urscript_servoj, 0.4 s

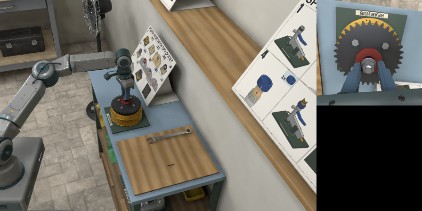R joints -71 69 -85 64 -110 -93 158, 560 403 982, 2 2 -100, -48 88 1, 29. Torso joints 483. Base. Camera 639 -905 2067, 5 75 -66, 100 -3 4
servoj([-1.2322, 1.2115, -1.4835, 1.1187, -1.9167, -1.6288, 2.7559])
rq_move(188)
set_torso([0.483])
set_base([0.000, 0.000, 0.0000])

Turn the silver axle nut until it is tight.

servoj([-1.2240, 1.1989, -1.4587, 1.1147, -1.9319, -1.6213, 2.5569])
